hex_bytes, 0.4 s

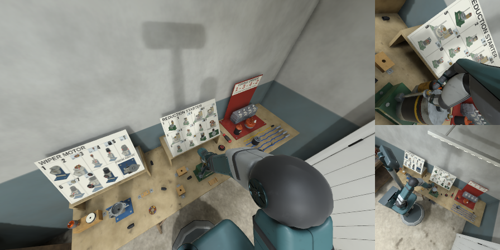R 104 727 339, 22 97 11, -46 0 89, 6, tips 14 31 124, 15 61 125, 7 44 74. Base. Head 62 50. Camera 961, 0 77 64, 100 0 0

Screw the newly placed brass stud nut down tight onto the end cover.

88581B7DB7DD7FA7BEF3180F80A7F4800800800800800800800800800800800
